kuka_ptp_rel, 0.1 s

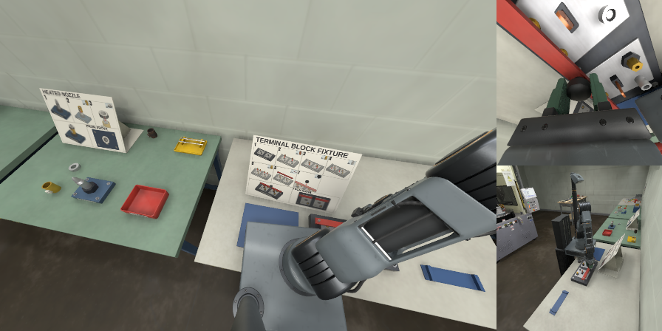R joints 55 20 142 0 18 70, 219 -229 91, 0 0 -100, -81 58 0, 35. Torso joints 593. Base. Camera 11 176 759, 55 6 -83, 10 -99 0

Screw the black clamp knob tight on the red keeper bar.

PTP_REL {A1 -0.24, A2 0.06, A3 -0.12, A4 -0.88, A5 0.08, A6 13.79}
GRIP(0.0)
